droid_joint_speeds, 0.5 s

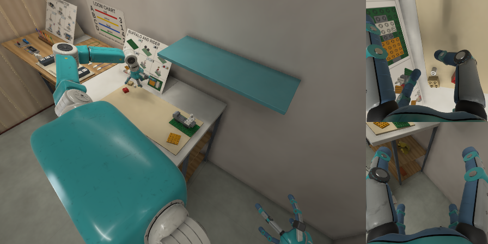R joints -11 42 53 126 107 -94 85, 301 -428 230, 57 65 -49, 50 -76 -42, 126, tips 0 -73 123, 72 0 123, 0 72 123, -72 0 123. L joints 52 89 -61 95 -94 62 -110, 479 519 91, 26 4 -97, -65 -74 -20, 36, tips 0 25 123, 90 0 114, 0 -24 123, -96 0 108. Torso joints 404. Base. Camera -31 -290 827, 49 41 -76, 70 -71 7

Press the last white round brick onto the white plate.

[0.00, 0.00, 0.00, 0.00, 0.00, 0.00, 0.00, 0.00, 0.000, 0.000, 0.000, 0.000, 0.000, 0.000, 0.000, 0.000, 0.000, 0.000, 0.000, 0.000, -0.06, -0.23, 0.01, -0.90, 0.48, 0.23, -0.90, 0.72, 0.000, 0.000, 0.000, 0.000, 0.000, 0.000, 0.000, 0.000, 0.000, 0.000, 0.000, 0.000, 0.000, 0.000, 0.000, 0.000]
